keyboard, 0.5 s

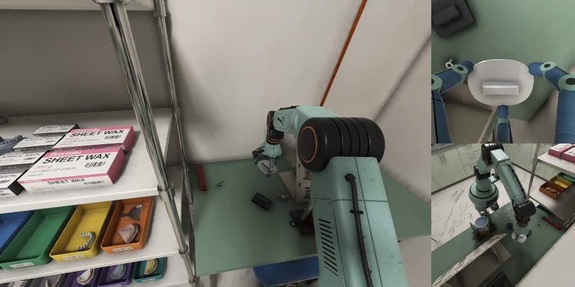R 246 556 565, 1 100 1, 4 -1 100, 85, tips 0 -54 146, 42 24 146, -43 24 146. Base. Camera 663, 0 60 80, 100 0 0

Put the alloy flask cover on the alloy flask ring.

> d35 r110 s71 k1 q28 x15
